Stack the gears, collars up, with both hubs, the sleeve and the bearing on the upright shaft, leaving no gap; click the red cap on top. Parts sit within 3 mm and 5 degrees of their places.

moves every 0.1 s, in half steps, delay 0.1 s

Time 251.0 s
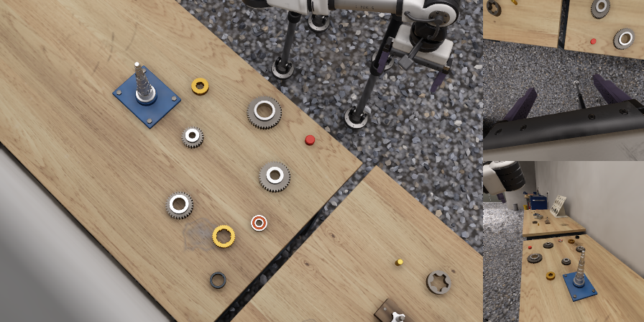C571 R597802400497598483409505540110e516770439

hold
B501503498
B505509492
B510518483
B514526475
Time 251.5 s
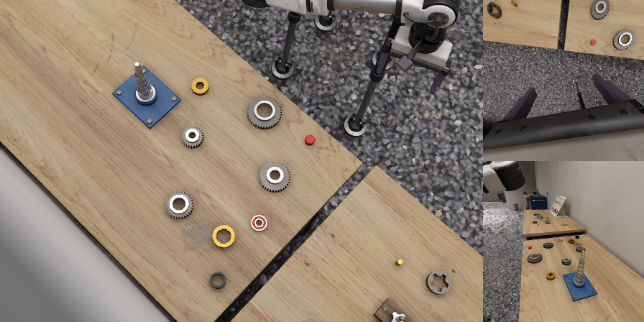C571 R595802397497598483410505542110e515770438

B517532470
B519535468
B520536467
B519533469
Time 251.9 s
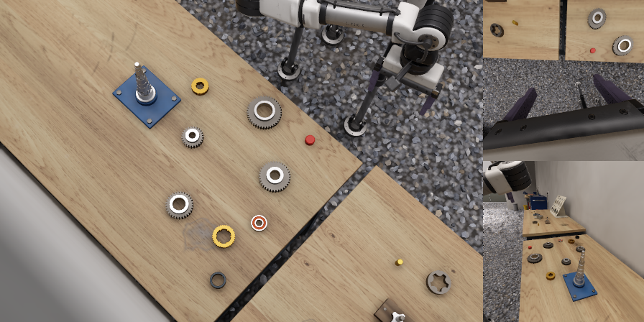C571 R590802386496598483413505550110e513770434

B516529473
B512522479
B507514486
hold
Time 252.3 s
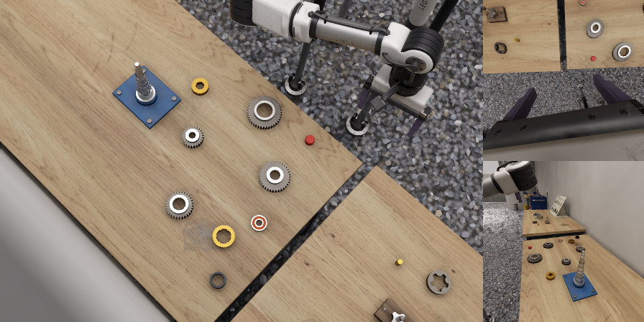C571 R583803375494599484417505556110e510770429

hold
R498498502 B500500500
R486500501498500502500
R470500502496502504500
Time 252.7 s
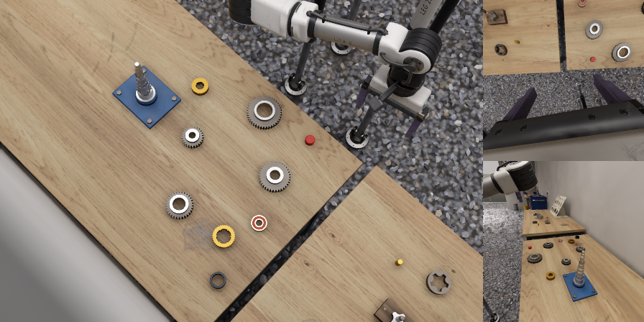C571 R582802375494598483418505556110e510770429

R449498509490502507500e474476557
R431496512485502511500e469466578
R415494513481504517500e465482582
R407494510477506521500e463502582
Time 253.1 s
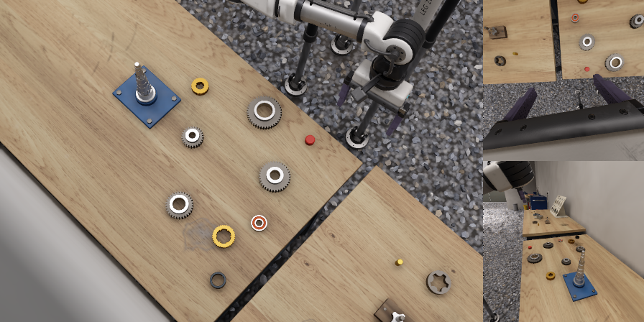C571 R570802377487596475418504557110e505767439

R403496512473506522500e467508586
R401494512472506524500e471510588
R401490514472506526500
R405492514474506524500
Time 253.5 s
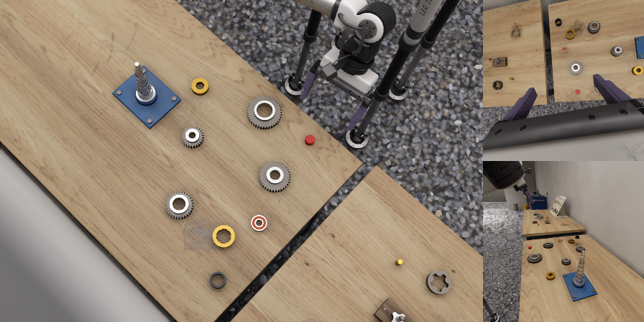C571 R549801379471586458420502560110e498768458

R415494513479506519500
R427494510483506515500
R443496509489504511500
R457498507493502510500
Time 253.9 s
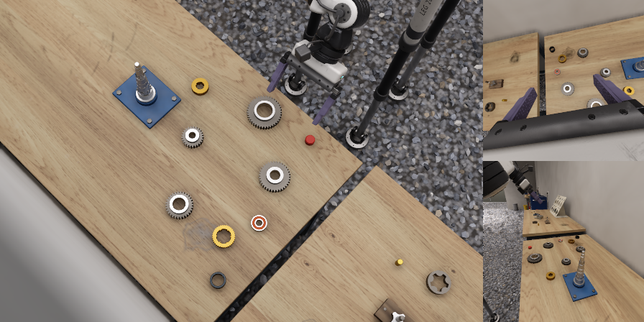C571 R531799382458573447422501563110e493774477

R470498506496500506500
R480498503
R490500501498500502500
R496500500
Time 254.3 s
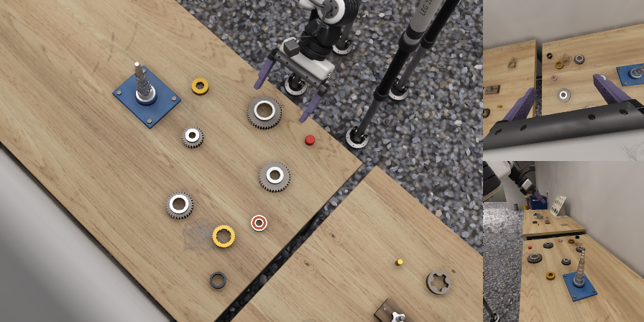C571 R526799383456571445422500563110e493776481

hold
hold
hold
R488508507e501502518
R473518514
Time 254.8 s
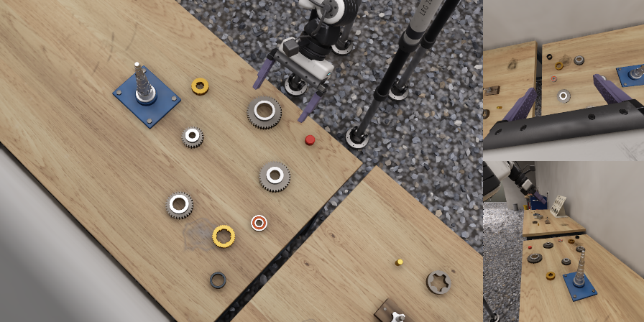C571 R526799383455571445422500563110e493777483

R450528523
R432536528500502500500
R418546535500512500500
R413552539500522500500
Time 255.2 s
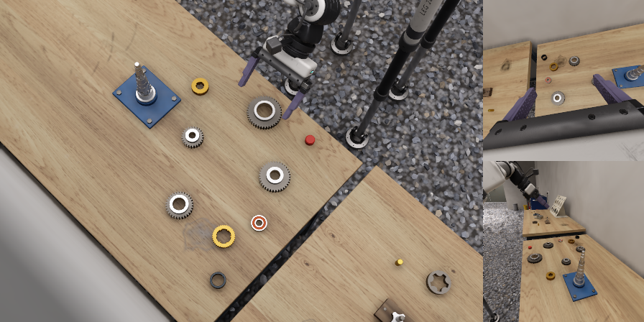C571 R516804387455571446423500564110e493783493

R421560543500530500500
R435566544498536502500
R455570541498538502500
R474572538500538502500
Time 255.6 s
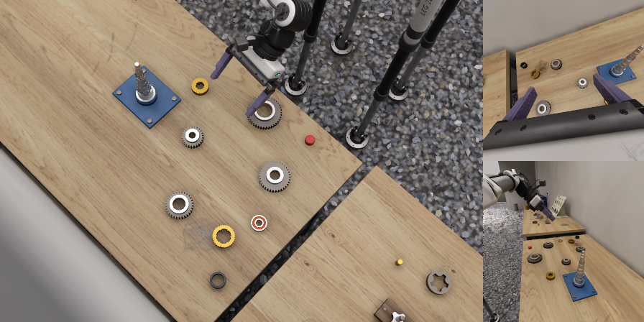C571 R499817396445570455438501578110e494792503

R496572536502538502500e491512481
R512572533502538500500e490508459
R526570528500538500500e487492447
R536568526500538500500e488470431
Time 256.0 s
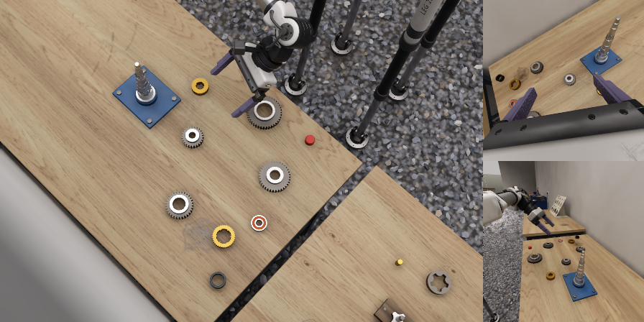C571 R497832403434569472462500592110e493795500

R547564523500538502500e487464411
R555564521502538500500e493476393
R565568520502536500500e499482380
R571570518502536500500e508488370
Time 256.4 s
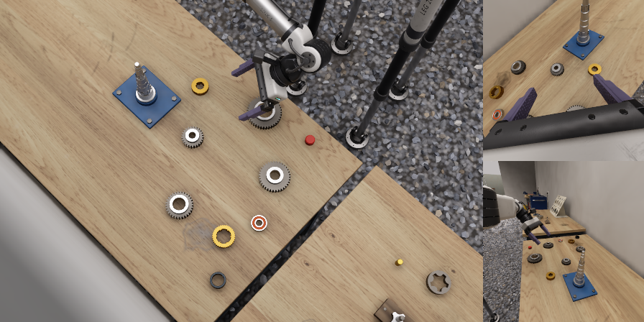C571 R506847409428569492489500599110e491790482

R569562516500530500500e515494381
R561554512500522500500e520498397
R550546507500512498500e521498421
R536538504e520490441
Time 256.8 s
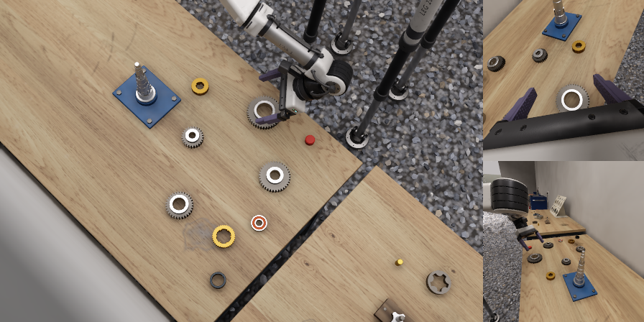C571 R520860412427568507510500599110e493788456

R522528503e514488461
R514520501e512494473
R506512498e509490483
Re507484490
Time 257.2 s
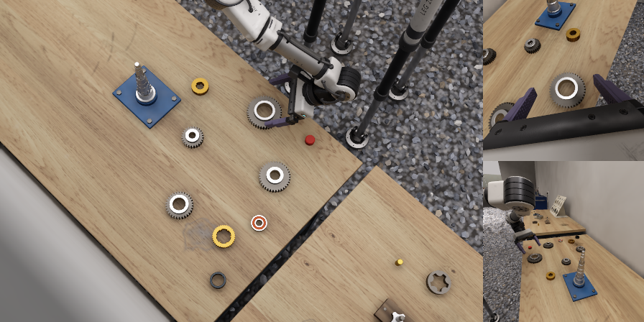C571 R526867413427568509512500599110e497786446

R500500500
hold
hold
hold
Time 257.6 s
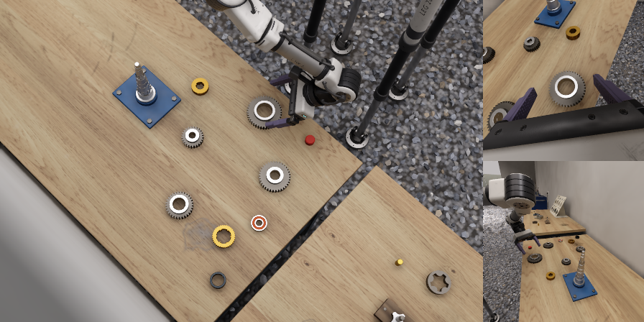C571 R526867413428568509512500599110e498784445

R492514502e506486492
R484528505e511478487
R480542505e507498488
R482550505e500522494
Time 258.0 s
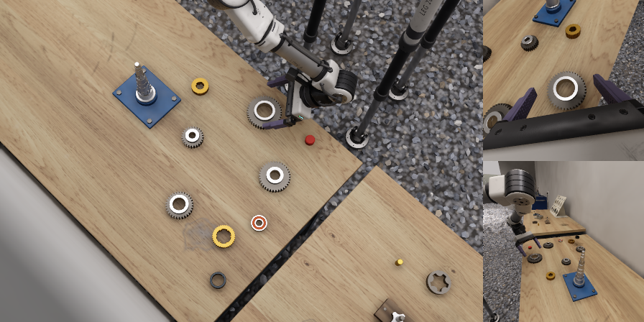C571 R524871413427568509512500599110e499782444

R488546503500500500500
R496536502500500500474
R500522500
R500512500
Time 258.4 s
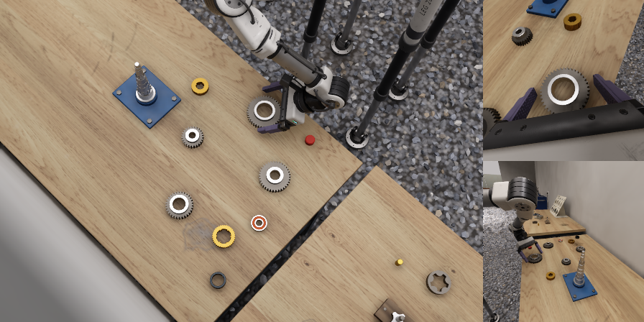C571 R521880414427568509512500599110e498787442

hold
hold
hold
hold
R496486502
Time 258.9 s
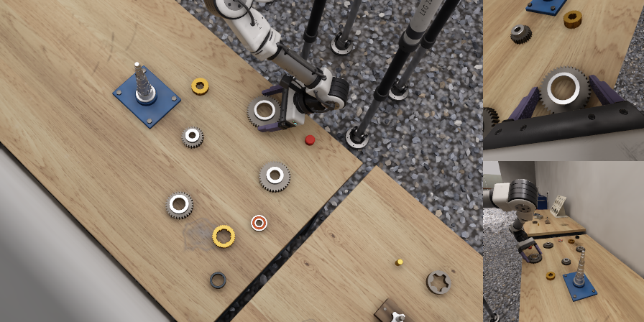C571 R521881414427568509512500599096e498788442

R490468503
R476446503
R466430506500498502500
R447424509500494502500
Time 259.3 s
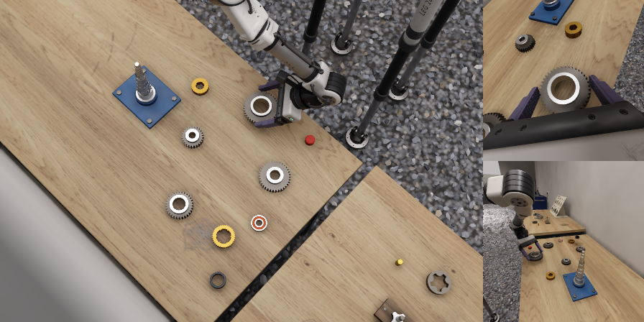C571 R518874414428569509512500599096e497782446

R435424510500492500500e496424596
R427426510500490500500e488458624
R423428511500488502500e487492639
R419432513498486502500e499500638
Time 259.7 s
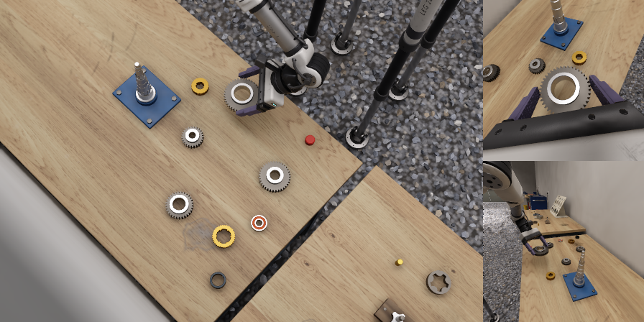C571 R504858416428569504505499600096e496768467

R417434511498486502500e508502633
R417434511500486504500e513514621
R417436513500486502500e517526615
R415440513500484502500e524520604
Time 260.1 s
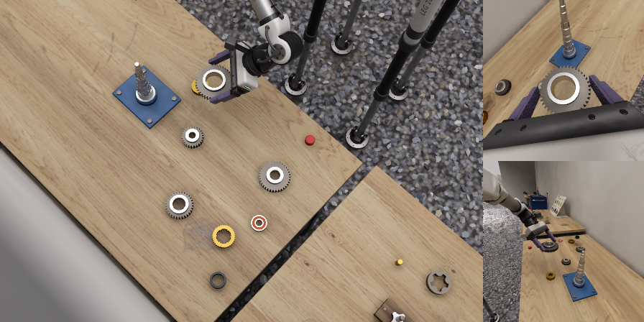C571 R486845419427569497495500600096e497770496

R415442515500484502500
R415444515500486502500
R413444515500488502500
R411448515500490502500
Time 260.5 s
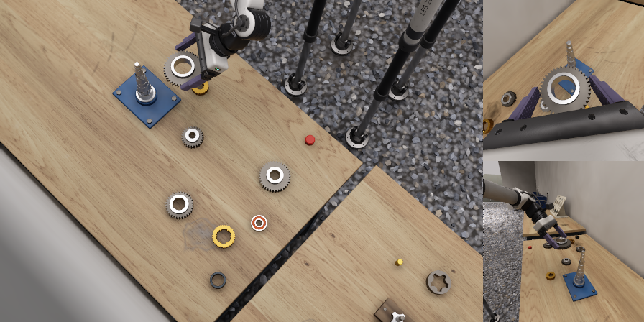C571 R468833422428569489484500599096e503771515

R413454515500490502500
R419466513
R431482512
R449500509500498502500
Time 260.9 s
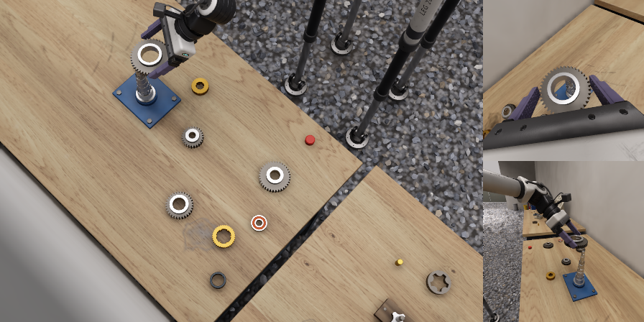C571 R449825424429569485479500598096e507769522

R468512506
R486516503
R496510500
R502504500e500498498
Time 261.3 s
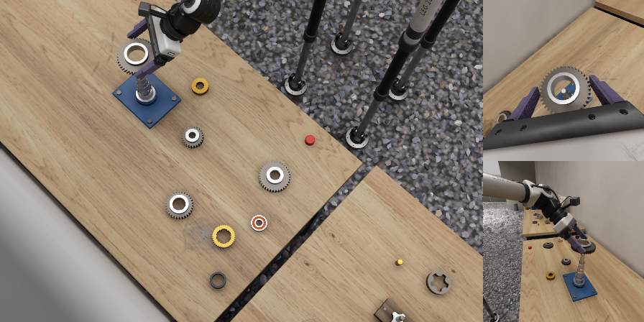C571 R443828426429568484478499597096e506772522

R502500500e500496498
Re500498500
hold
hold
R498504496
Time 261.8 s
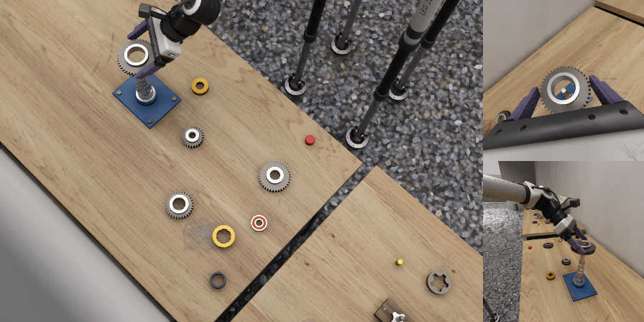C571 R443829425429568484478500597096e506772522

R496514492
R498530494
R502542496498500500500
R502560500
